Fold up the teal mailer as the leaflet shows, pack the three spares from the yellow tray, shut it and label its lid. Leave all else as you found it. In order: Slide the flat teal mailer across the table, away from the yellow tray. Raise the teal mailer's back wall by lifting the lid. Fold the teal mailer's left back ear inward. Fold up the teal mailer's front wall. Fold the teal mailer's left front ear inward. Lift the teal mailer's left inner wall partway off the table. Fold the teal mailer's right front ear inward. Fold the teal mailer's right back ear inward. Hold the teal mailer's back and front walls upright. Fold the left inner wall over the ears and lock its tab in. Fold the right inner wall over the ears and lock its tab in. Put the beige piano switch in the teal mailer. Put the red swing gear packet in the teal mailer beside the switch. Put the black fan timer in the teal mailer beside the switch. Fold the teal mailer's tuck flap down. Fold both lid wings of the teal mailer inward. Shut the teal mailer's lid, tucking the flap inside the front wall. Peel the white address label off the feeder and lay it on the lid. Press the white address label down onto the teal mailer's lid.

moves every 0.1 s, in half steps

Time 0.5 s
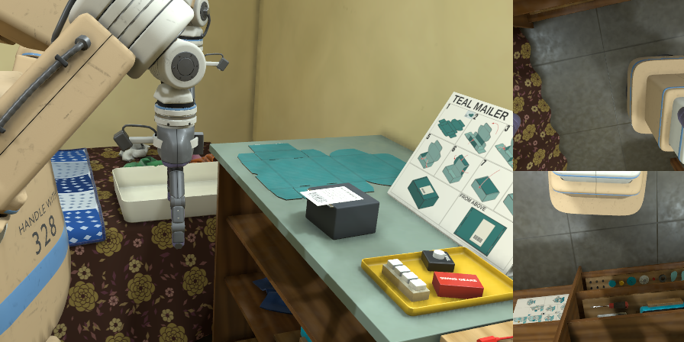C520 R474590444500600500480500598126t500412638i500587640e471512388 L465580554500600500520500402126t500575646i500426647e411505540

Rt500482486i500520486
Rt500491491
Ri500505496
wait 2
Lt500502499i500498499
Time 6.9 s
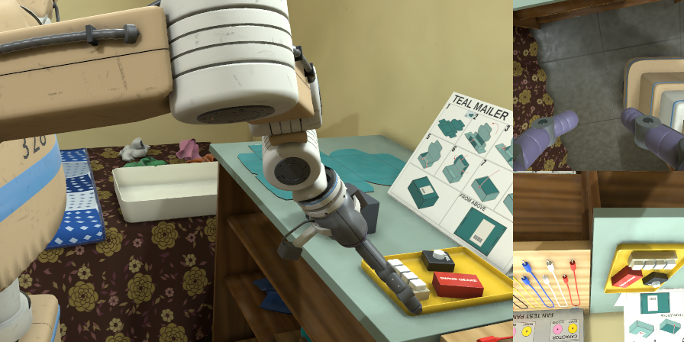C520 R547593419557576530463491592126t500399627i500602629e496514350 L465547555502600500524500403035t500526646i500475647e409473538

L483490524498472488500
L482490532496462485500
L479494536494454481500
L479498538491448479500
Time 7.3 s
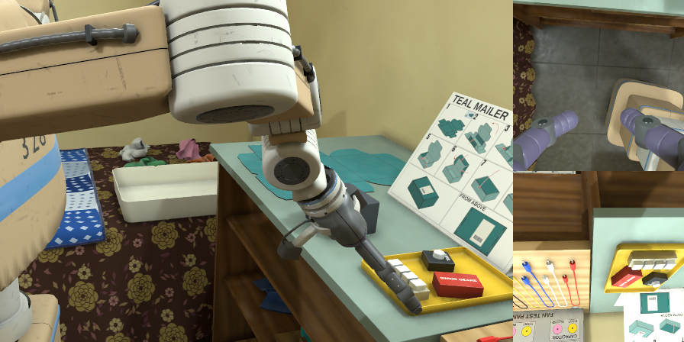C520 R547593419557576531463491592126t500399627i500602629e496514350 L462546562513599499548492413035t500526646i500475647e399477545

L479504538485442476500e437542538
L483510534481438475500
L490518527475436475500
L501524520469432474500
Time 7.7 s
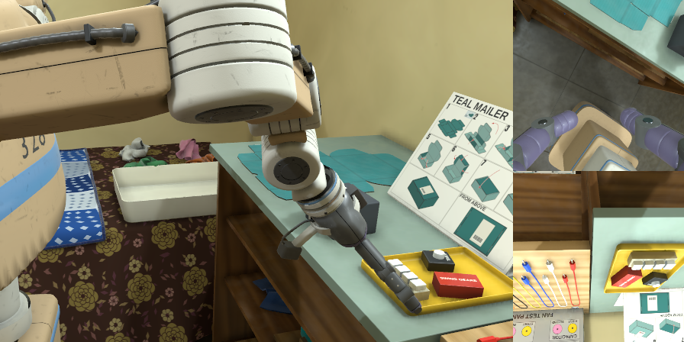C520 R547593419557576531463491592126t500399627i500602629e496514350 L459549569533594494578469445035t500526646i500475647e385489554

L515532510463432475500
L530544500456434478500
L546568488447432487500
L560598472439430500500e535614539
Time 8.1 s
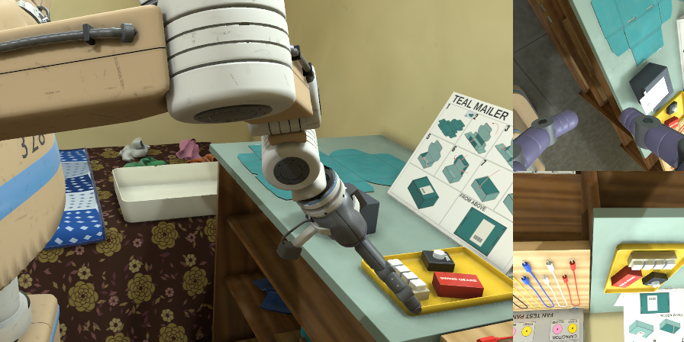C520 R547593419557576531463491592126t500399627i500602629e496514350 L467560570552584486586448503035t500526646i500475647e380512564

L573616451434430512500e560614534
Re498500502 L582614428435434518500e580606521
L589604407440436524500e593594510
L591582393450444528500e607572498
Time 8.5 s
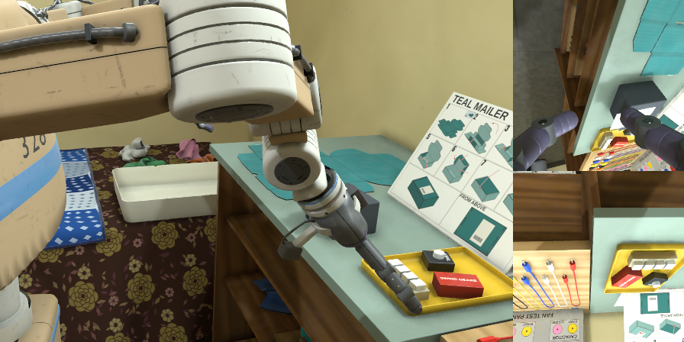C520 R547593419557576530463491592126t500399627i500602629e496514350 L485585555551581472573476564035t500526646i500475647e396535568

L590566381460450531500e617548487
L587554374468452532500e624534476
L581540375478452529500e625516466
L572528380487454524500e621500457
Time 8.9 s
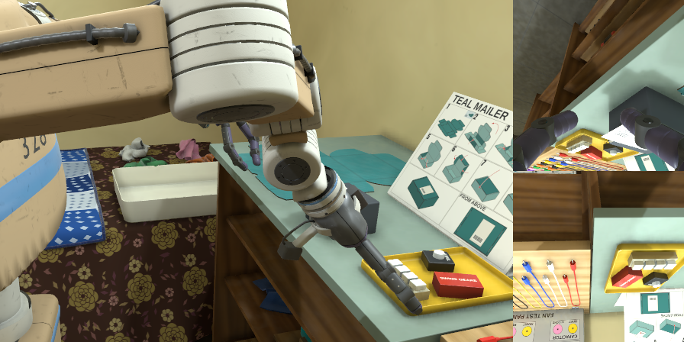C520 R547593419557576530463491592126t500399627i500602629e496514350 L504597529543585468547509588035t500526646i500475647e422542564

L562514393495458520500e611486450
L555504406500460514500e604468445
L549498420505460509500e592460442
L545492437510462501500e581458438
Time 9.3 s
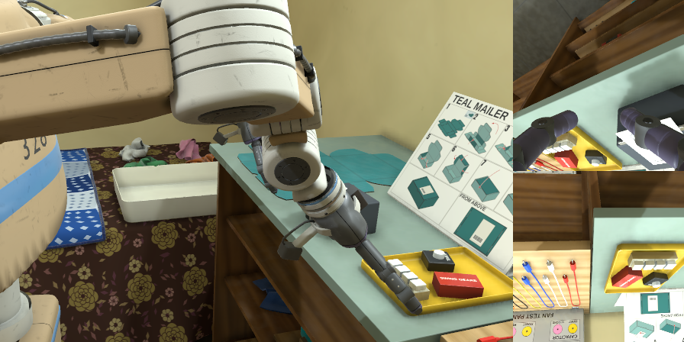C520 R547593419557576530463491592126t500399627i500602629e496514350 L516600510541589481518513598035t500526646i500475647e443536553

L541484449513464496500e568452440
L537480463511466491500e558452441
L532476474511470489500e548456444
L529474482510474487500e537458448
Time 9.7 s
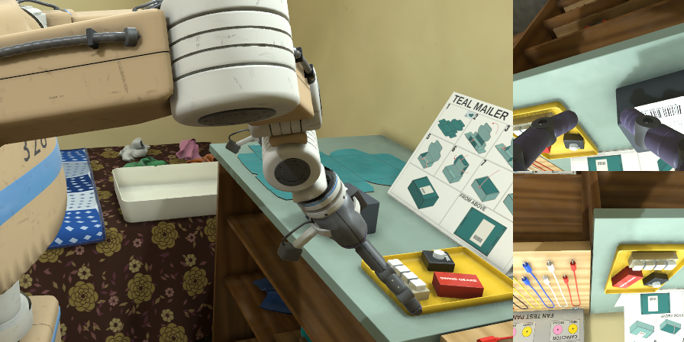C520 R547593419557576530463491592126t500399627i500602629e496514350 L524597502547588497496505600035t500526646i500475647e455526540

L524476487508480487500e526466459
L517480492508484489500e521478464
L513482496505488491500e514480474
L506488497503492492500
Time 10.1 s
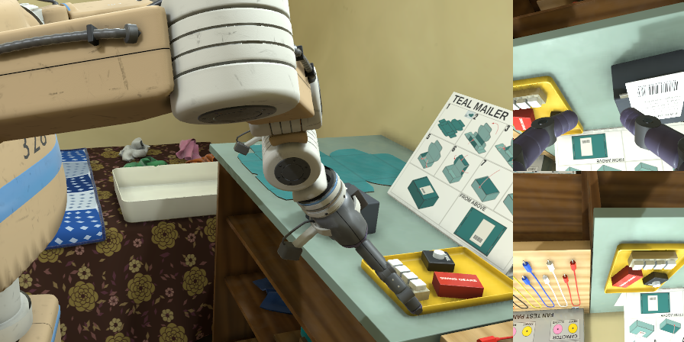C520 R547593419557576531463491592126t500399627i500602629e496514350 L530592500555583510481500598035t500526646i500475647e460520533

L502492498
hold
hold
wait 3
L496496501
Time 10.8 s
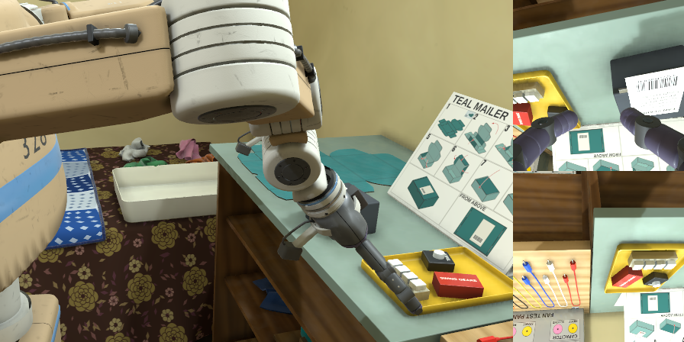C520 R547593419557576531463491592126t500399627i500602629e496514350 L531592500556582511480500598035t500526646i500475647e460519532

hold
hold
L496498499
B501502500
B502507501
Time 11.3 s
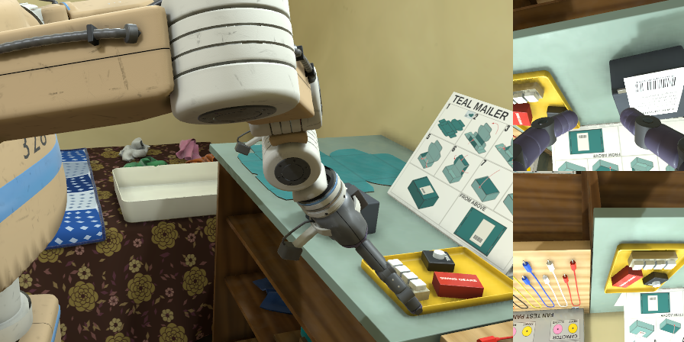C520 R547593419557576531463491592126t500399627i500602629e496514350 L531592500556582511480500598035t500526646i500475647e460519533

B504514502
B507521504
B509528505
B511535506
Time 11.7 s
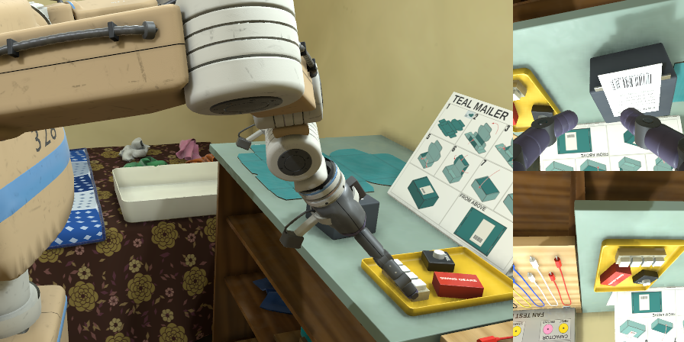C520 R548593430556576531462491592126t500399627i500602629e498514360 L531592511556582512479500598035t500526646i500475647e459519543

B513542507
B515547508
B516552508
B517556509
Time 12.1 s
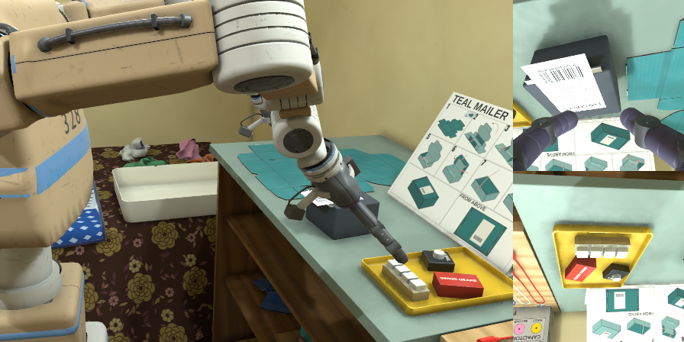C520 R550593454556576532460491591126t500399627i500602629e501514383 L531592534556582513477500597035t500526646i500475647e459519564

B519561510
B520564511
B521567511
B521568511
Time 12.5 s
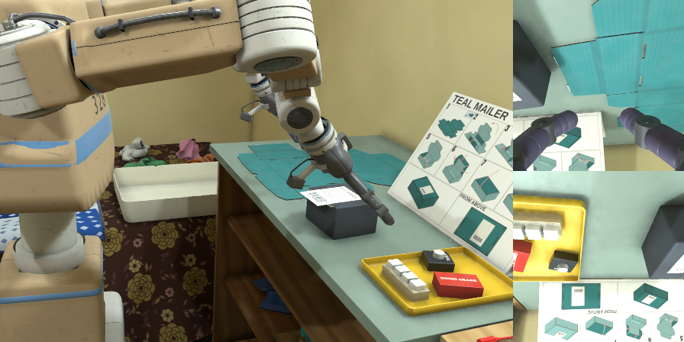C520 R552593486555576534457491590126t500399627i500602629e505514414 L530592566555582515474500597035t500526646i500475647e457519594

B521569512
B521568512
B521568511
B521566511
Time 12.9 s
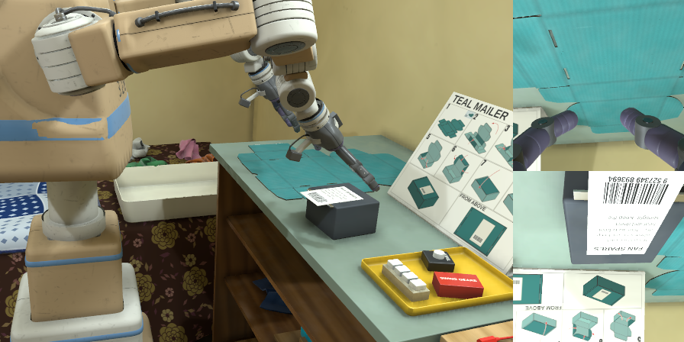C520 R552593523554576536454491588126t500399627i500602629e509514449 L528592602555582517470500596035t500526646i500475647e454519627

B520564511
B519563510
B518560509
B517553509
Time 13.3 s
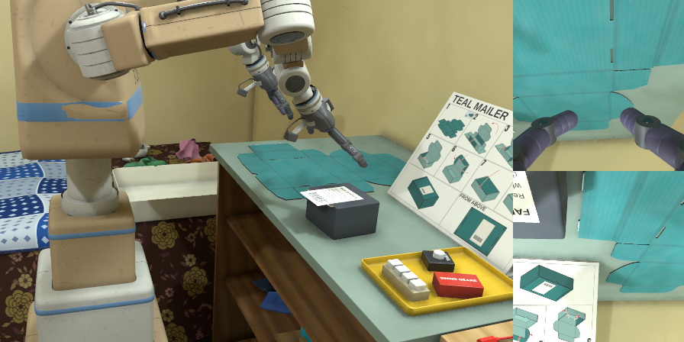C520 R552593556552577537451491587126t500399627i500602629e510514480 L525592634554582518468500595035t500526646i500475647e450519657

B516550509
B513544507
B511538506
B510531505
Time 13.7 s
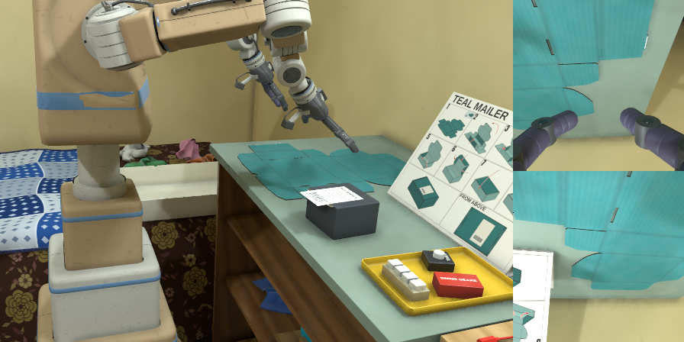C520 R551593579552577539449491586126t500399627i500602629e511514502 L522592657554582519465500594035t500526646i500475647e447519678

B508526505
B506518503
B504511502
hold
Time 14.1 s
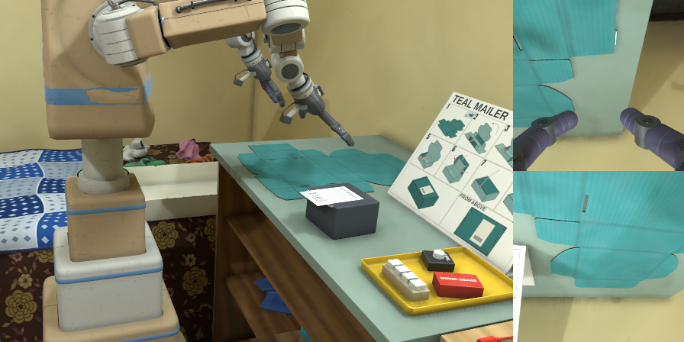C520 R550593590551577539448491585126t500399627i500602629e511514512 L521592667553582520464500593035t500526646i500475647e446519687

hold
hold
hold
hold
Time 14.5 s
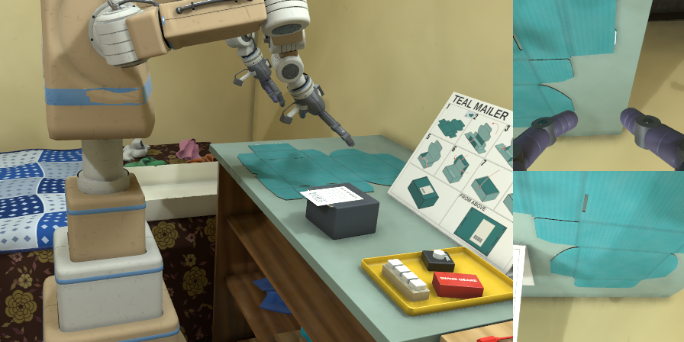C520 R550593589551576539448491585126t500399627i500602629e511514513 L521592667553582520464500593035t500526646i500475647e446519687

L498498500
hold
hold
R500502500 L500502500
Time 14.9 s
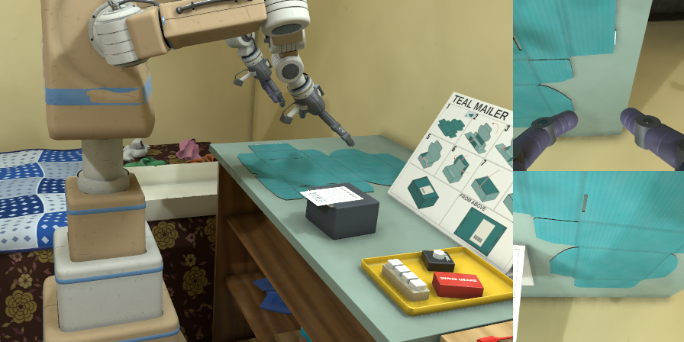C520 R550593589551576539448491585126t500399627i500602629e511514513 L521592667553582520464500593035t500526646i500475647e446519687

R514530504497494504500 L519528509501502496500
R529560510493488505500 L538558515501502494500
R537572513493486505500 L548572518501502492500
R537574511495486505500 L548574520501500490500
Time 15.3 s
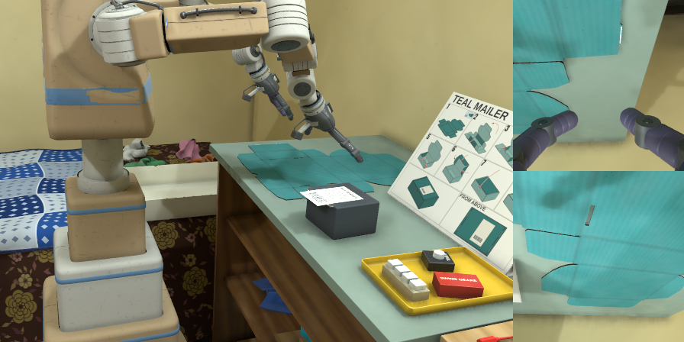C520 R557606592545580540442492581126t500399627i500602629e513521516 L530605670557580520465501594035t500526646i500475647e448527686

R533574508499484506500 L546572518503498490500
R527570508499484504500e498556528 L540570515505498491500
R516542504500490502500e497536522 L523542509505500495500
R504510503502496500500e499514510
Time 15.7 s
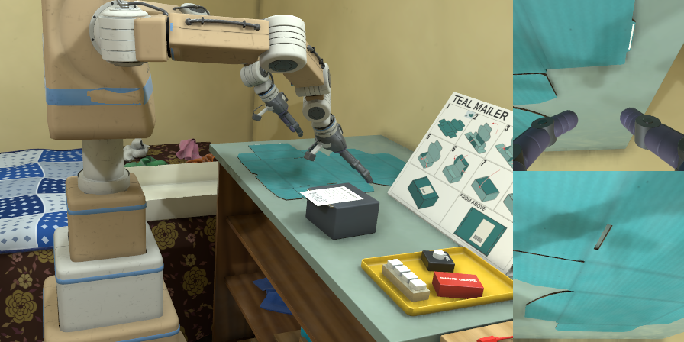C520 R562619594538582543435491576126t500399627i500602629e513531520 L537617673560577523465500594035t500526646i500475647e451537682

hold
L498496498500500498500
hold
L498498500
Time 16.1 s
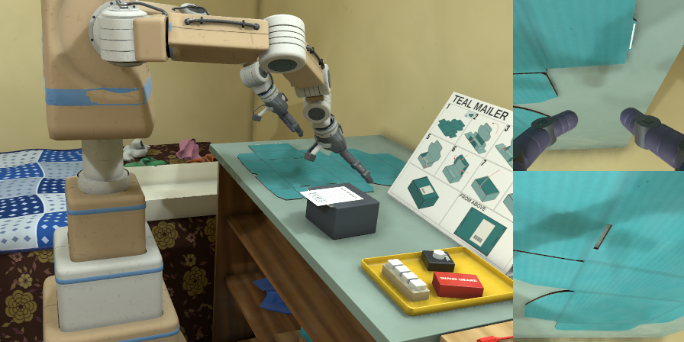C520 R562618593538581544435490576126t500399627i500602629e513532520 L537616673560577523465500594035t500526646i500475647e451538682

hold
R496496499
R494496499
hold
hold
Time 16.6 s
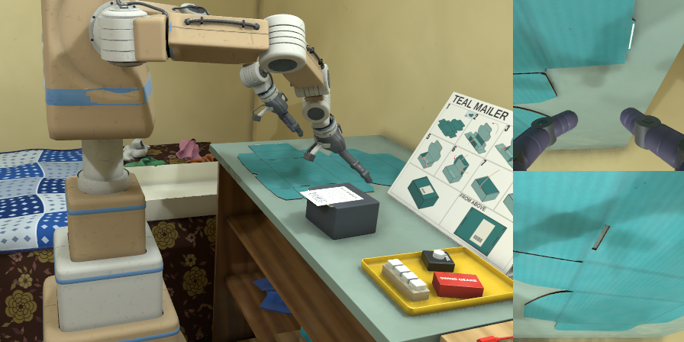C520 R562618594538581544435490576126t500399627i500602629e513531520 L537616673560577523465500594035t500526646i500475647e451538682

hold
R517506512505520493500 L502520500
R533518523510536485500 L508540503
R524532517508528489500 L506538503
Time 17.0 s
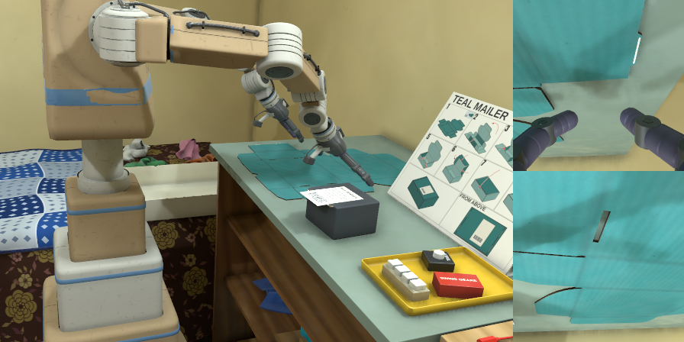C520 R567621596550577540447490584126t500399627i500602629e512536524 L538622674560577523465500594035t500526646i500475647e451541680

R507538505 L500524500e508514483
R498532498 L496516497
R496520497500500498500 L496510497
hold
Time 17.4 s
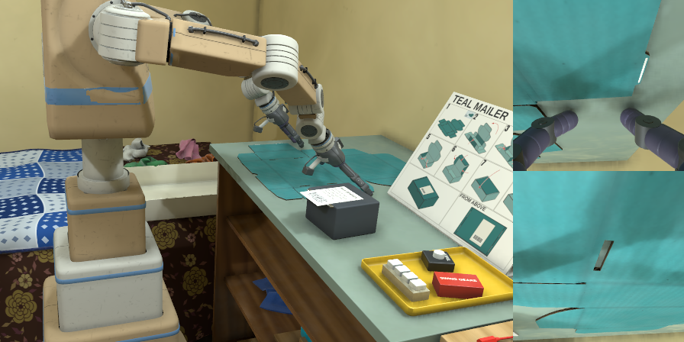C520 R567627597552576539449491586126t500399627i500602629e511542527 L539625674560576523464500593035t500526646i500475647e452543679

hold
Li500499500
R498500498
R496500499 L496502497
R490498503t500499500 L493502489
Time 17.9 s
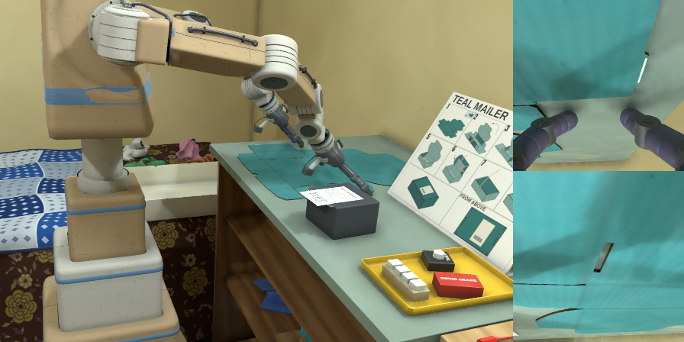C520 R567628597552576538449492586126t500399626i500602629e511542528 L539626674561576523465500593035t500526646i500475646e452543678

R481496508 L488500480
R475494509t500499500 L485500474t500499500
R473494509 L483498478
R460494513500504502500 L465498489497500504500t500498500
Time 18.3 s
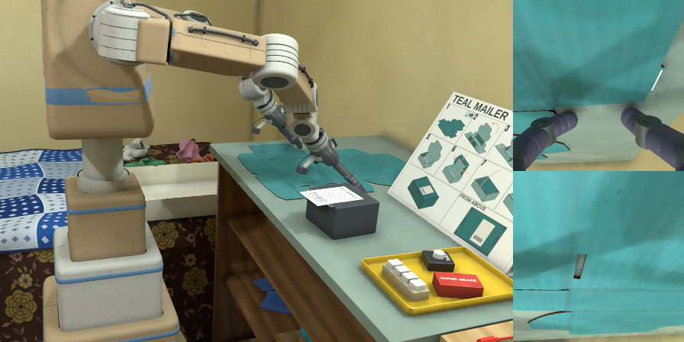C520 R563628599552576539449491586126t500397626i500602629e511541528 L537625670560576523465500594035t500527646i500475646e452543678

R445496517499506506500t500501500 L445498505497500506500
R439496520497506508500e493494525 L433498515497500508500i500499501
R439498518497508508500e492494529 L431498517497500508500
R439498518497508508500t500501500 L431498515497500510500
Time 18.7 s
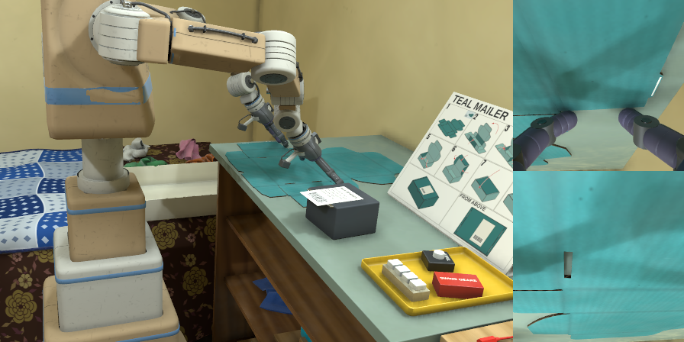C520 R553627602550579536453491588126t500398626i500602629e510540532 L526625672558579522465500594034t500525646i500474647e446541687

R437498516497508508500 L434498513497500510500t500501500
R437498518497508508500 L433498515497500510500e470486532
R439498518497508508500 L433500515497500508500e468486532
R439498518497508508500 L436500514497500508500
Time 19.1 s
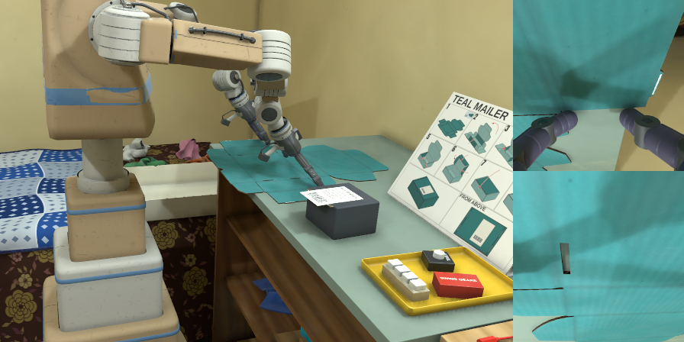C520 R538627606548583530459491591126t500399626i500602629e507540538 L510625676553583519465500594034t500526646i500475647e439538695

R439500516497508508500 L434500513499500510500
R439498518497506508500 L432498513499502510500
R442498515497506508500t500499500 L436500512499502508500i500499500
R451498504 L449500503499500506500
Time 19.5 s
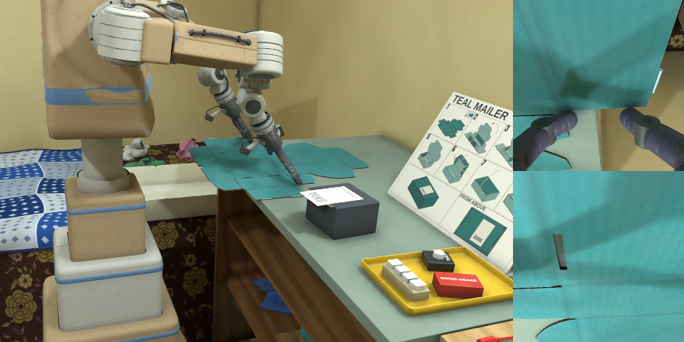C520 R525627610545586525464491593126t500399626i500602629e503541545 L497625679548586518465500594035t500526646i500475647e430537702

R465494493 L462496495
R487476490 L482476496i500499500
R497458490500502502500 L502456502496500499500
R467466475491500505500e499472508 L521452507477500491500i500500499
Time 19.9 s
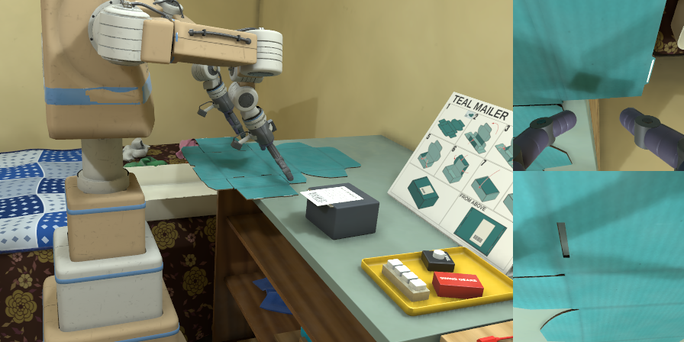C520 R521623609544586525465491593126t500398626i500602629e504539545 L493621679548586516465501594036t500526646i500474647e427534704

R429484460483500506500e486468528 L533456510458498482500i500501500
R407494456483500508500e479462538 L539456513449498475500
R403500457486500512500e477460535 L541458511445500473500e439512520
R403504457490500515500e480464530 L543468510445500473500
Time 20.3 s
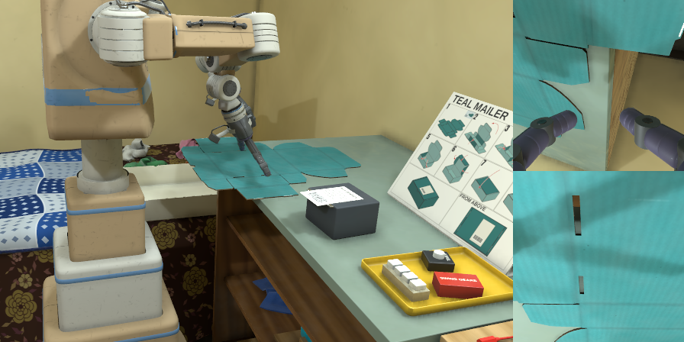C520 R503622601538591516465498594126t500398626i500602629e501531551 L501613681560579487467539586035t500526646i500474647e412535710

R408508460492500513500e480480528 L545476510445498473500
R439522472495500509500e486504518 L545486512443498472500
R474532486 L543490512445498473500
R493530495 L543492510445498473500
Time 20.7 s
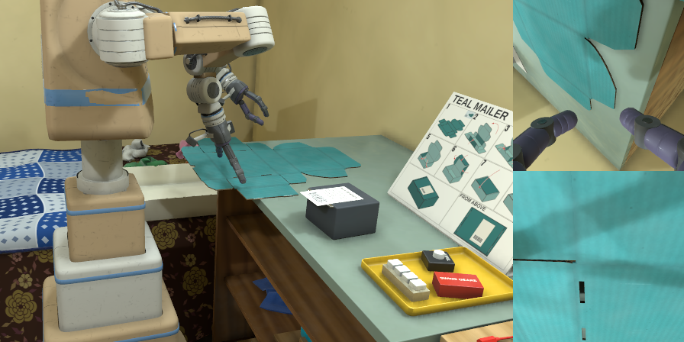C520 R490626596532594513465499594126t500398626i500602629e498531555 L511609682573556460476575562035t500526646i500475647e409543710

R499520496 L543494510447498473500
R498516498 L533510506454500478500
R498512498 L522526503466500483500
R498506498 L510522501481498489500
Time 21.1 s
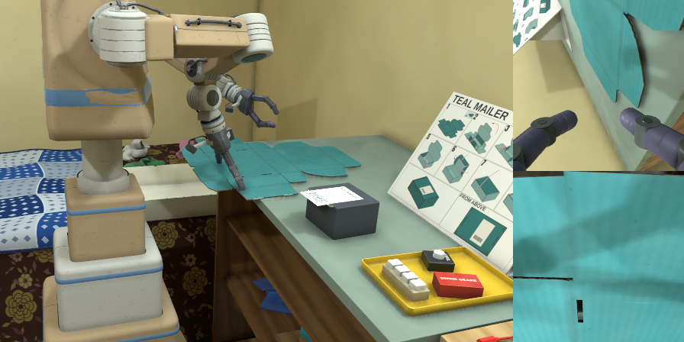C520 R490630596532594513465499594126t500398626i500603628e497534556 L519611684579529446489594533035t500526646i500475647e415558704

hold
Rt500501500
Ri500499500
hold
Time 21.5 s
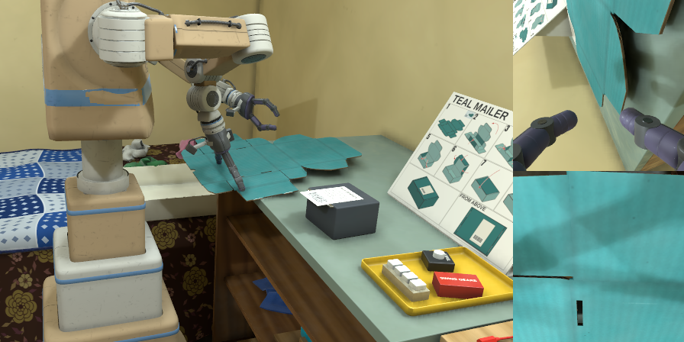C520 R490630596532594513465499594126t500398626i500603628e497534556 L519612684580525446491595531035t500526646i500475647e415561703

Rt500501500
L501496496
hold
hold
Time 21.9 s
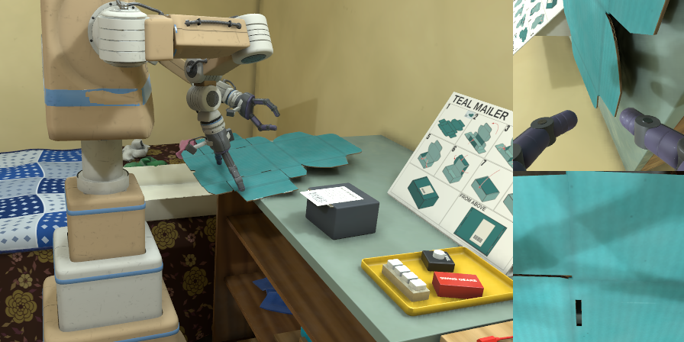C520 R490630596532594513465499594126t500399626i500601629e497534556 L520612684580525446491595531035t500526646i500475647e416561703

Ri500501499
Rt500499500
Ri500502499
Ri500502499 L505514495499496508500
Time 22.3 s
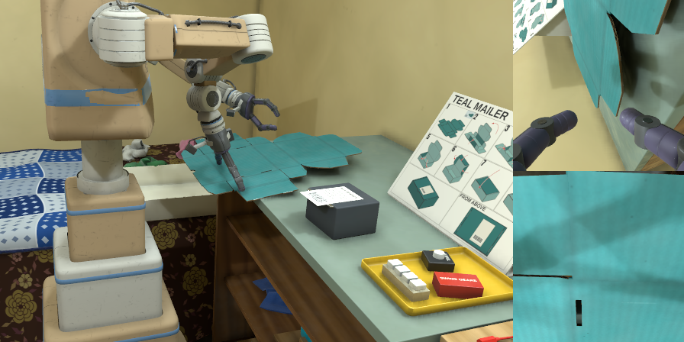C520 R490630596532594513465499594126t500398626i500602628e497534556 L520612684580525446491595531035t500526646i500475647e416561703

Ri500501499 L514544488497490520500
L520548470497490522500
Ri500499500 L523524451496498512500
L522502436496506501500
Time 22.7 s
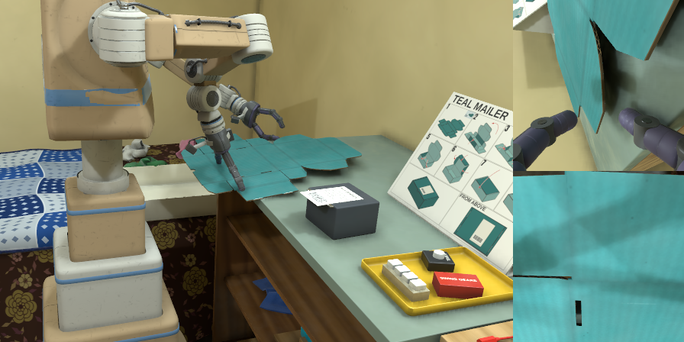C520 R490630596532594513465499594126t500398626i500603628e497534556 L524620679579533449478594528033t500524646i500475647e420563700

Ri500499500 L522498428496508499500
L522502422496506499500t500503501e532510474
Ri500501499 L525502421t500503500
Re503510496 L518500438t500504500
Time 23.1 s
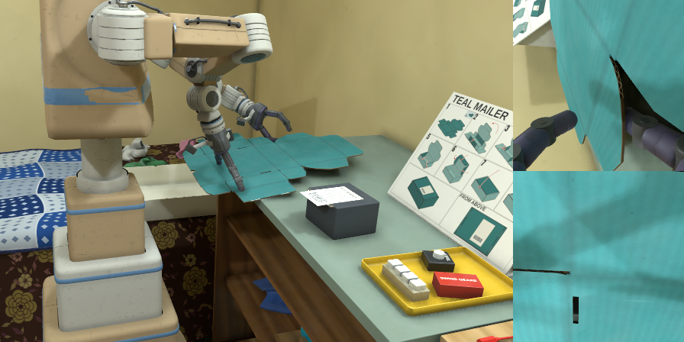C520 R490631596532594513465499594126t500398626i500601630e497534555 L529619665577534446479594528033t500525646i500475647e426562696

Ri500502498e505526491 L506500469
Re508532487 Lt500503500
R500488498i500502498e508524487
R501472496e505502493
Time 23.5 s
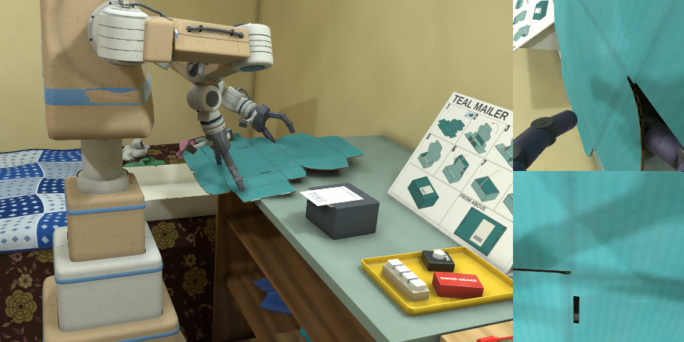C520 R490630596532594513465499594126t500398626i500601629e499539553 L530618662577533446479594528035t500526646i500475647e427563696

R524470505504498486500
R558482518510494469500i500502499 Lt500502500
R579490525512490457500
R583492525512490453500 L497502494
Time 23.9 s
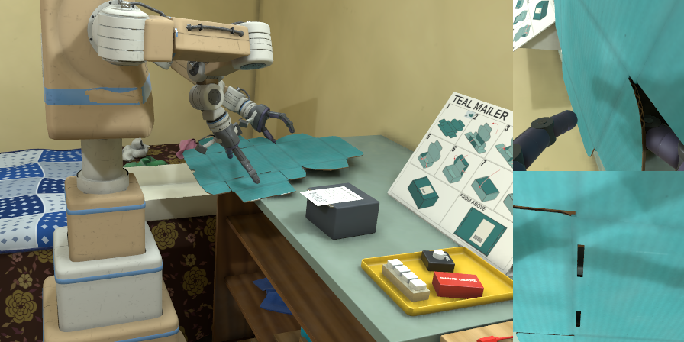C520 R499626598545588518462500593126t500398626i500603628e498538554 L530618662577533446479594528035t500526646i500475647e427563696

R558502516513494461500i500499500
R524516505511496475500
R504526499508498483500
R498528498506500485500 L497502494496502497500
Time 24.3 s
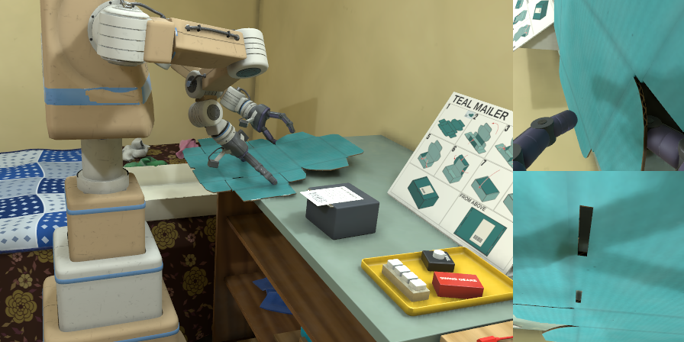C520 R510628602564572527459502591126t500398626i500602629e495543557 L530618662577533446479594528036t500527646i500475647e427563696

R497522496504500488500 Lt500501500
hold
Ri500501499 Lt500499500
hold
L497502494
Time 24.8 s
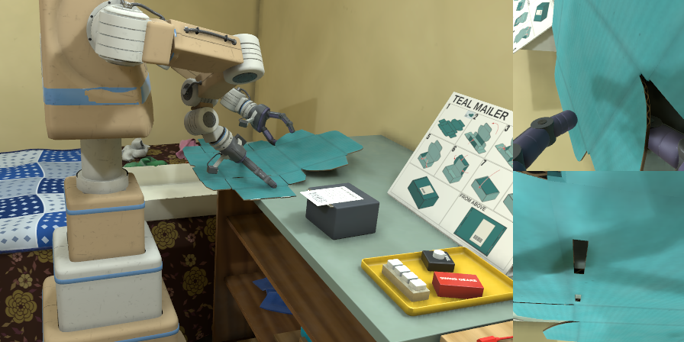C520 R510629602567568530459500591126t500398626i500602629e494546557 L530618662577533445479594528036t500527647i500475647e427563695

L498496484502504484500t500499499
L498486469509512463500
L492474469514518451500t500498499
Ri500501499 L485464478516520452500
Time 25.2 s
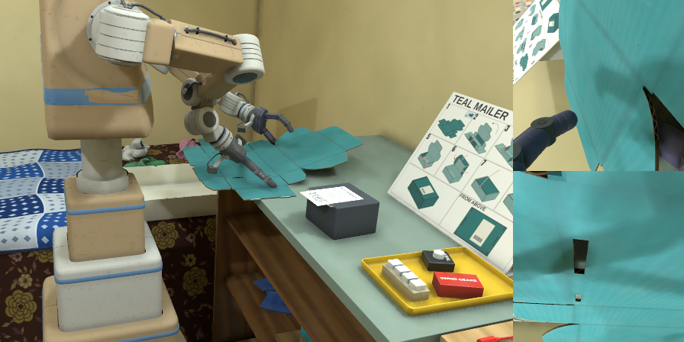C520 R510629602567568530459500591126t500398626i500602629e494546557 L530617658578524442496594534038t500529646i500475647e426567693

Rt500501500 L477460489520522456500t500496499
L473460490526526459500t500495499
L471462490530528459500
L469464492531528462500t500494499
